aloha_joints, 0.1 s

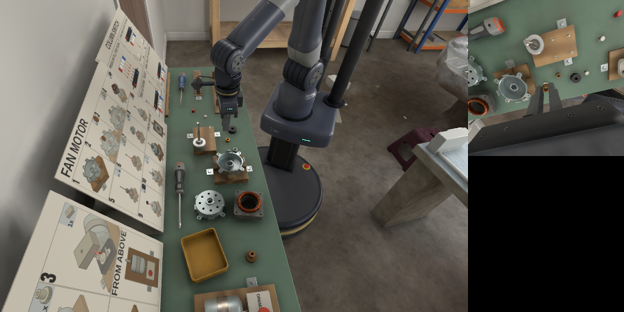R joints 28 18 103 0 59 32, 374 -169 111, -1 0 -100, -87 -50 1, 13. Torso joints 442. Base. Camera 946 45 652, -64 -20 -75, -35 93 5
[0.493, 0.314, 1.795, -0.005, 1.035, 0.556, 0.12, 0.442, 0.000, 0.000, 0.000]

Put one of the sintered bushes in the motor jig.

[0.379, 0.385, 1.696, 0.004, 1.060, 0.666, 0.00, 0.442, 0.000, 0.000, 0.000]
